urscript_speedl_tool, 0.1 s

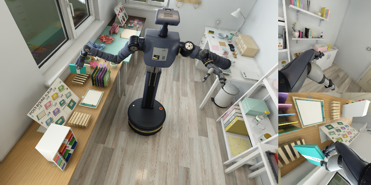R -526 987 1219, -64 69 35, 2 46 -89, 9, tips 15 36 124, 24 61 125, 7 59 126, -10 42 56, -22 42 51. L 537 667 734, -28 58 -77, -86 20 47, 96, tips 15 12 123, 21 -106 124, 4 -106 125, -13 -107 122, -28 -104 102. Base. Camera 1263, 6 74 68, 100 -8 0

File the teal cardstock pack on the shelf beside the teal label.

speedl(in_tool([-0.010, 0.181, -0.140, 0.13, -0.46, -0.49]), a=5) # right
rq_move(255) # right
set_thumb([0.000, 0.000, 0.000]) # right
set_index([0.000, 0.000, 0.000]) # right
set_middle([0.000, 0.000, 0.000]) # right
set_ring([0.000, 0.000, 0.000]) # right
set_little([0.000, 0.000, 0.000]) # right
speedl(in_tool([0.000, 0.000, 0.000, 0.00, 0.00, 0.00]), a=5) # left
rq_move(0) # left
set_thumb([0.000, 0.000, 0.000]) # left
set_index([0.000, 0.000, 0.000]) # left
set_middle([0.000, 0.000, 0.000]) # left
set_ring([0.000, 0.000, 0.000]) # left
set_little([0.000, 0.000, 0.000]) # left
set_base([0.000, 0.000, 0.00])
